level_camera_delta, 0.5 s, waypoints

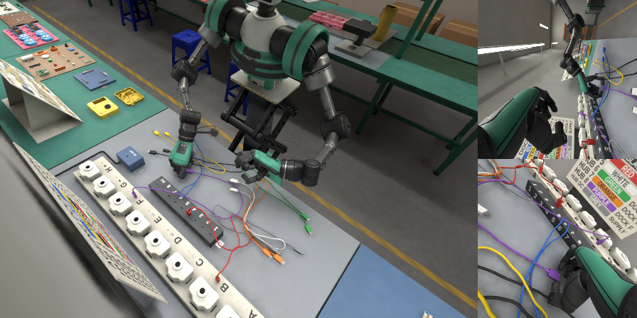R -159 801 637, 1 100 0, -30 1 -95, 13, tips 17 27 106, 17 66 107, 7 43 74, -10 40 66, -21 39 60. L 32 630 507, -82 52 -23, 51 50 -70, 11, tips 18 -29 106, 18 -65 108, 6 -44 74, -10 -40 66, -21 -39 60. Base. Camera 796, 4 74 67, 100 -6 0

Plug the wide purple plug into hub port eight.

R500504501501500500492t500505500i501493501m500500500r500500500l501500499 L500500499500500500499t500500500i500500500m500500500r500500499l500500500 B500500500
